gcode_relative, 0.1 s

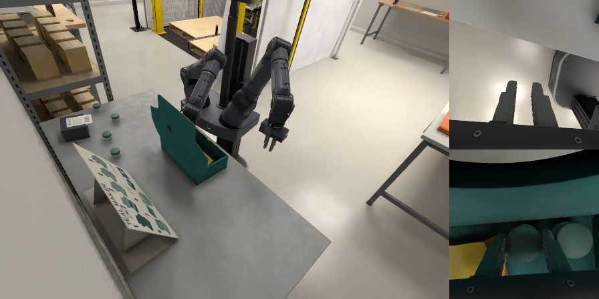R 501 131 43, 37 -7 -93, -18 -98 0, 41. L 295 493 181, 0 0 -100, 1 -100 0, 18. Base. Camera 1066 757 885, -61 -39 -69, -61 78 10

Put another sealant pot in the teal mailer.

T1 G91 G1 X-0.3 Y0.3 Z-0.1 A0.0 B0.0 C0.0 S47.0
